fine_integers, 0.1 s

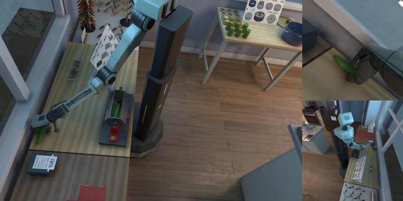R 305 708 23, 10 8 -99, 78 61 13, 28, tips 19 23 148, 20 89 150, 8 52 89, -13 48 80. Base. Camera -460 956 1352, 21 -54 -81, -83 -54 15
30476,70822,2345,13578,27637,1891,2845,1939,2313,14842,1958,8924,14976,812,5211,8939,-1331,4837,7952,0,0,0

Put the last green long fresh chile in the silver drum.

30472,70820,2028,13554,27610,1916,2610,1916,2560,14839,1958,8673,14976,782,5202,8937,-1334,4802,7909,4,0,3
